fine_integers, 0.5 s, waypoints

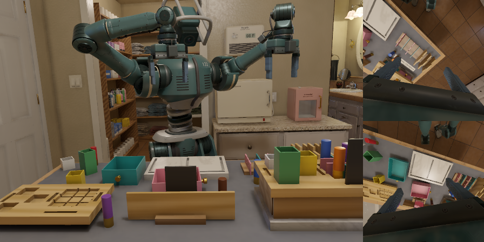R 353 -221 334, 0 0 -100, 0 100 0, 110. L 506 149 335, 0 0 -100, 0 100 0, 110. Base. Camera 1221 -591 365, -89 42 -18, 43 90 -4
35295,-22142,33448,8,-31397,16,11000,50595,14938,33532,-23,31414,-31,11000,0,0,0

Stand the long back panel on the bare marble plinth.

35251,-22176,33458,6,-31414,0,11000,50555,14896,33558,-19,31416,-8,11000,787,-1562,1787
